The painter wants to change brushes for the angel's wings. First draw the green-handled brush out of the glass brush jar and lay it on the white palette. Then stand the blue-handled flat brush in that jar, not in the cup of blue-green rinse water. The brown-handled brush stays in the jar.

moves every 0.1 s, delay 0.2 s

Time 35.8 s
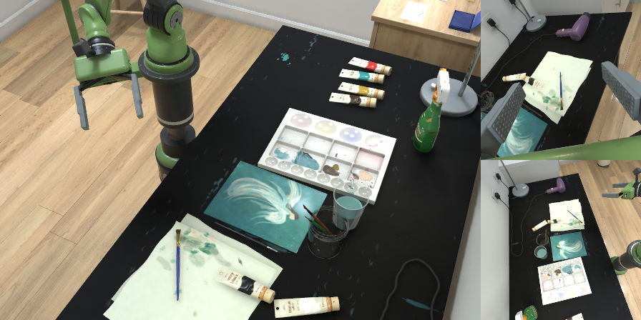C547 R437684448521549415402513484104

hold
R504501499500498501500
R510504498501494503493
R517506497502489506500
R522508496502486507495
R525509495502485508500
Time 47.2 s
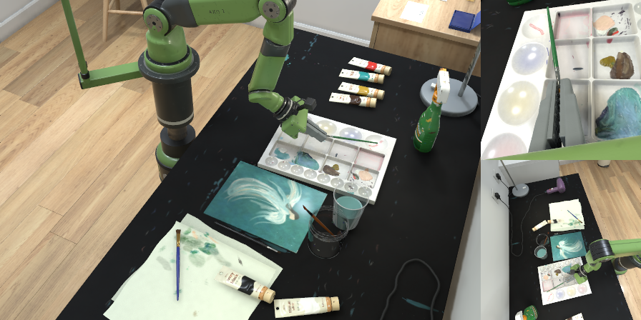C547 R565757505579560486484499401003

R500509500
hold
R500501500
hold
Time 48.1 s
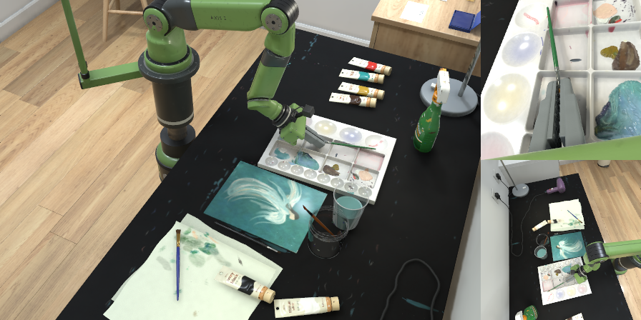C547 R564762505579559487484499401007

hold
hold
hold
hold
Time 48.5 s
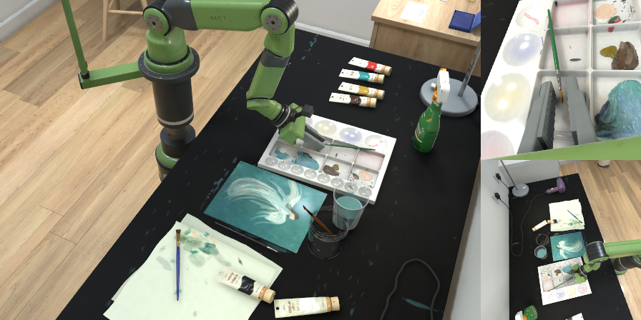C547 R564762505579559487484499401016

R496489501
R491477499500501501500
R481475490501504503500
R471478480503508504500
R464487471505511505500
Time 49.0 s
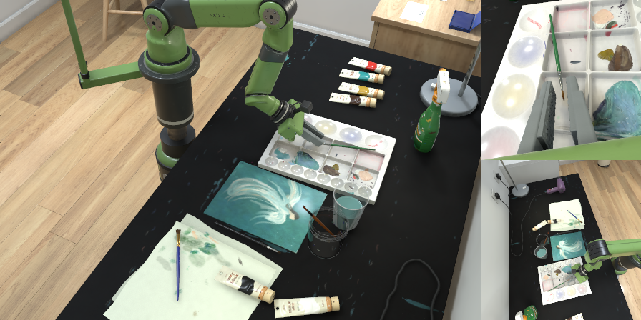C547 R562757505579560486484499401016

R461495466506512506503
R460498464505513506500
R460499464505514506504
R460499463505514505500
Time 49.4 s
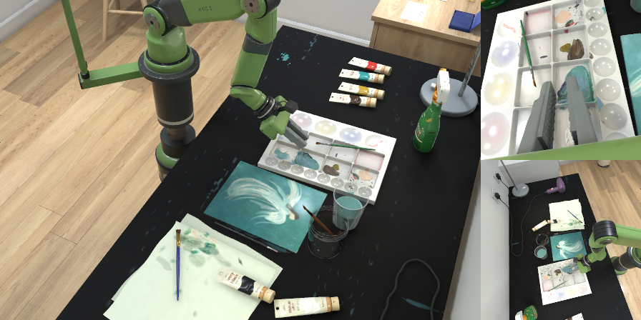C547 R547751493572567480469504405016

R460498463504514504500
R460498464504514503500
R461498464503514503500
R460498463502514503500
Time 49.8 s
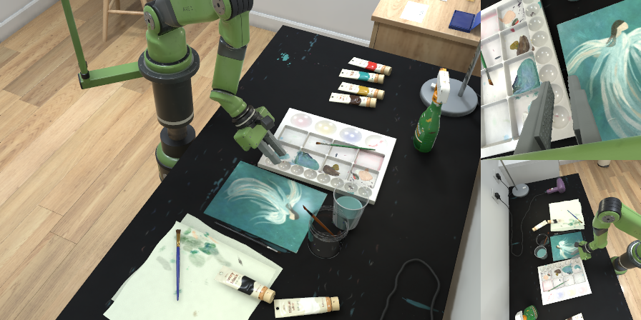C547 R529750477561573471450508414020

R460497463502514503503
R460497464501514502500
R460497464500513502504
R460497464500512502500
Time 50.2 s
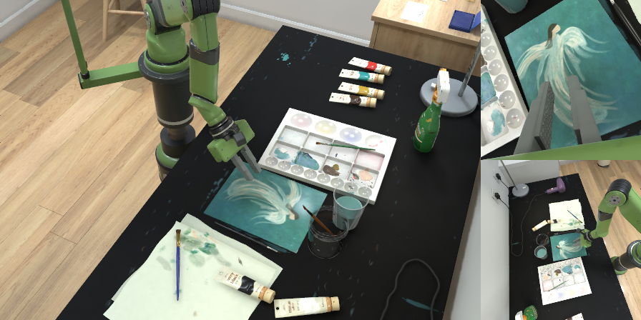C547 R512749462551577462433509427020

R461497464500512502500
R460497464499511503500
R459497464499511503500
R460497464499510503500
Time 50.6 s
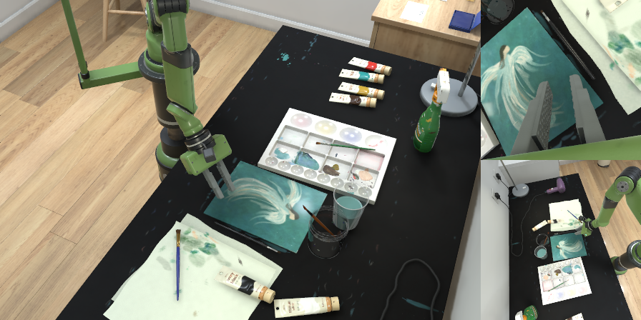C547 R494748446542578454420508441024

R461497464498510503503
R464499467498509503500
R469503473499507503500
R481509482501504503500
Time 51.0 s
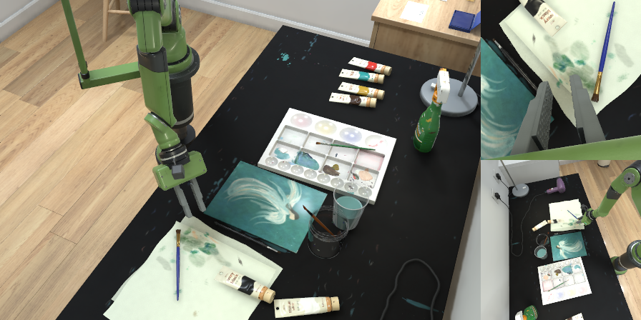C547 R476746430531579447411503454025

R492513492502502502500
R498510497502501501500
hold
hold
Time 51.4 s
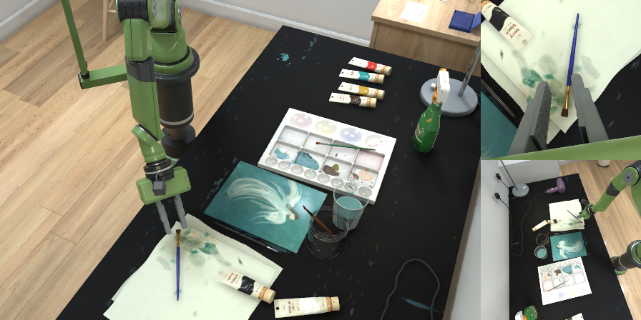C547 R467750422524580446408500460027

hold
hold
R501509500
R501518499
R501521498
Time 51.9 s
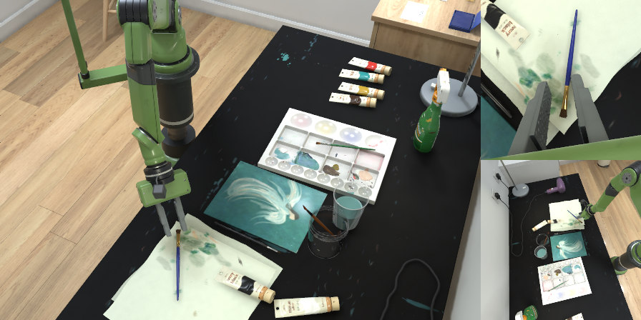C547 R467751422524581446408500460027

R501519498
R500515499
R500512499
R500510499
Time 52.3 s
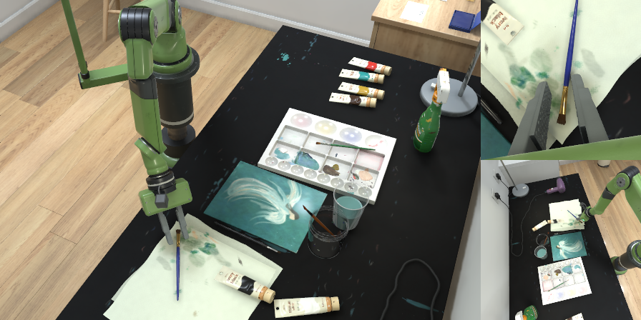C547 R467759421524581446408500460027

R501509499
R500505500
R500502500
hold
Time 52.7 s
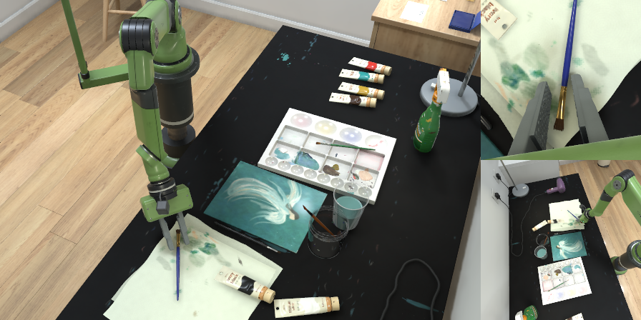C547 R467764421524581446408500460027

hold
R500499500
R500499500500500500490
hold
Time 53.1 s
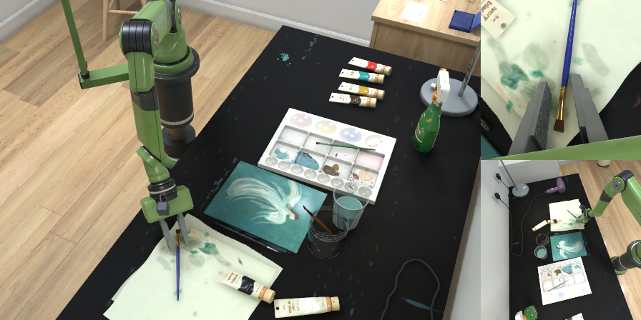C547 R467764420524581446408500460027

R500501500500500500473
hold
R500501500
hold
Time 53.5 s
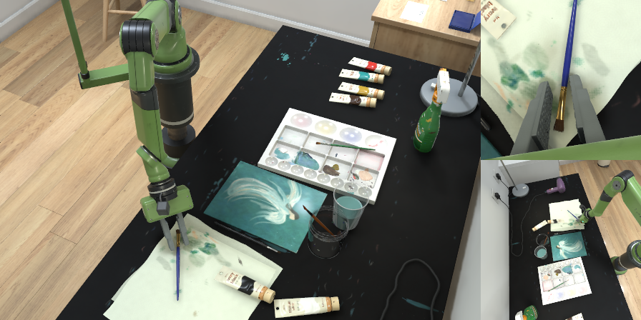C547 R467764421524581446408500460019

hold
R500487500499499500500
R502474499498497501500
R505470498496493502500
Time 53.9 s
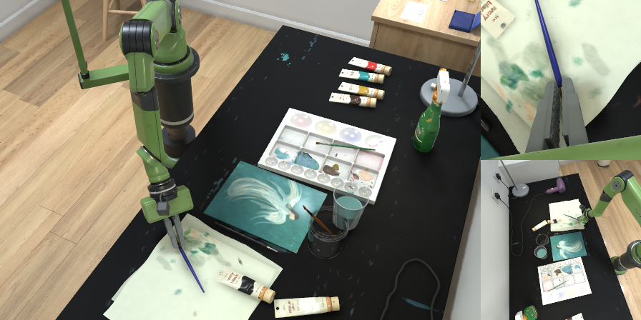C547 R467764421524581446408500460007

R509472497494488503500
R512478497493484503500
R513484497494483504500
R512487497494483504500
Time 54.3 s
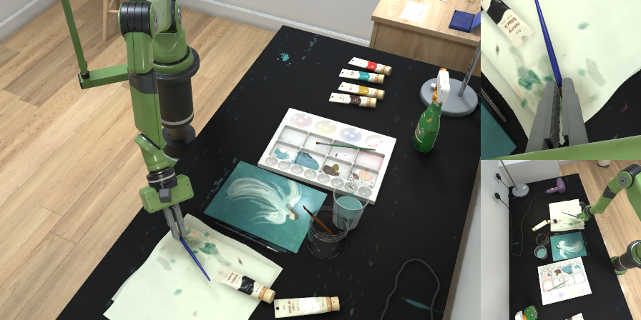C547 R469752420527579444413495451007

R512487497494483504500
R512487497494483505500
R512487498493483505500
R512487498493483505500
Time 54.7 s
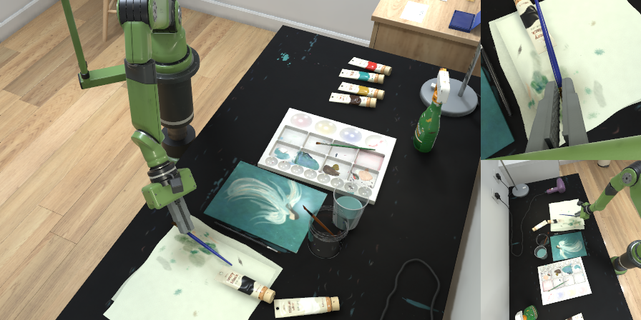C547 R475746419537575445429485431007

R511488498493484505500
R511488498493484505500
R511488498493484505500
R511488498493484505500
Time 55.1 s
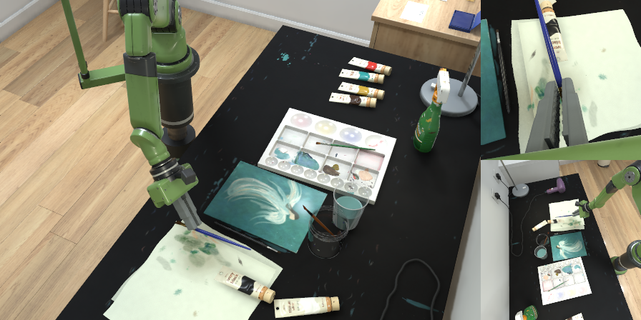C547 R480740418544573448450472418007

R511488498493484505500
R510488498493484505500
R510488498492484506500
R510489498492484506500
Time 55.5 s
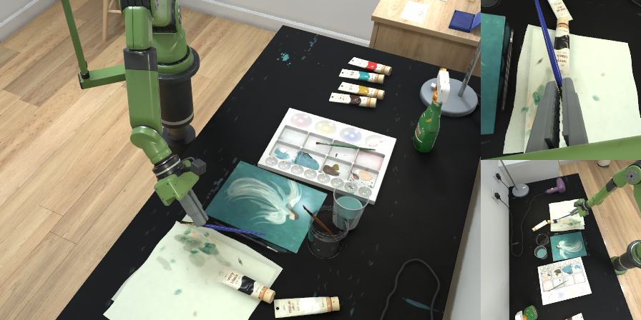C547 R485735417550572452474459412007

R511489498493484506500
R511488499493484506500
R512488499492485506500
R513489499492485506500
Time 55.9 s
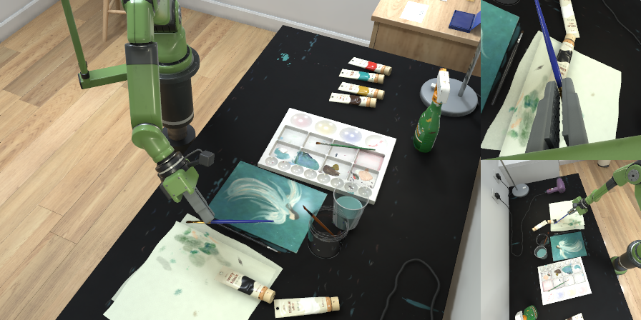C547 R489730416555571457500448414007

R514489499492485506500
R514488499492485506500
R516488499492484506500
R517488500492485506500
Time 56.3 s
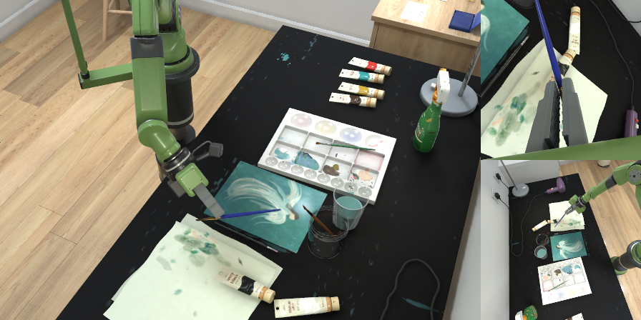C547 R495725415558572461525440424007

R517488500491485506500
R518488500491485506500
R520488500492485506500
R521488500491485506500
